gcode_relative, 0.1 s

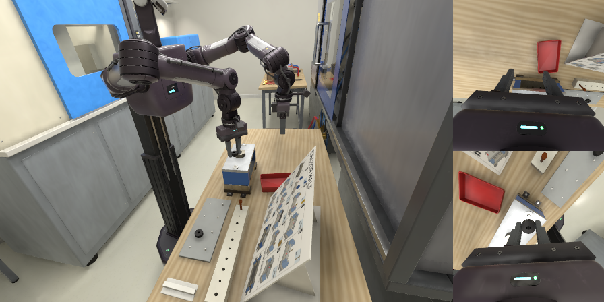R 446 -92 200, 0 0 -100, -61 -79 0, 28. L 589 105 238, 0 0 -100, 25 -97 0, 62. Base. Camera 806 -739 624, -45 75 -49, 88 47 -10

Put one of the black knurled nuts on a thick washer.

T1 G91 G1 X0.0 Y0.3 Z-3.2 A0.0 B0.0 C0.0 S0.0
